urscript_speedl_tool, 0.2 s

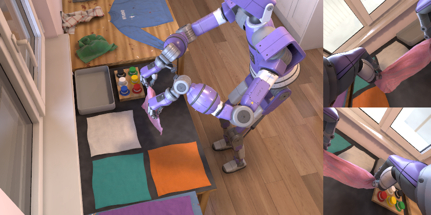R -77 1213 1117, -9 100 -2, -97 -10 -22, 0, tips 15 33 124, 21 48 125, 4 48 126, -13 47 122. L -38 1214 940, -10 99 -3, 97 10 22, 0, tips 14 -33 124, 21 -47 125, 4 -48 126, -13 -47 121. Base. Camera 1392, 0 78 63, 100 1 0

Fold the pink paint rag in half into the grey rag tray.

speedl(in_tool([-0.002, 0.017, -0.132, -0.07, -0.02, 0.00]), a=5) # right
rq_move(255) # right
set_thumb([0.000, 0.000, 0.000]) # right
set_index([0.000, 0.000, 0.000]) # right
set_middle([0.000, 0.000, 0.000]) # right
set_ring([0.000, 0.000, 0.000]) # right
speedl(in_tool([-0.001, -0.022, -0.129, 0.07, 0.01, 0.00]), a=5) # left
rq_move(255) # left
set_thumb([0.000, 0.000, 0.000]) # left
set_index([0.000, 0.000, 0.000]) # left
set_middle([0.000, 0.000, 0.000]) # left
set_ring([0.000, 0.000, 0.000]) # left
set_base([0.000, 0.000, 0.00])
